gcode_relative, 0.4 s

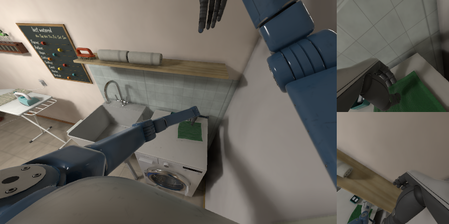R 828 102 816, 0 0 -100, 100 0 0, 136, tips 21 -15 175, 30 148 177, 6 149 178, -18 150 173, -40 147 146. L 955 74 38, 2 2 -100, -98 -19 -2, 34, tips 22 -39 176, 30 -94 177, 6 -95 178, -18 -95 173, -40 -98 155. Camera 141 30 868, 70 26 -67, 34 -94 0

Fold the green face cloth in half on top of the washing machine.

T1 G91 G1 X0.4 Y-0.4 Z-0.2
T2 G91 G1 X-1.8 Y2.5 Z-8.3
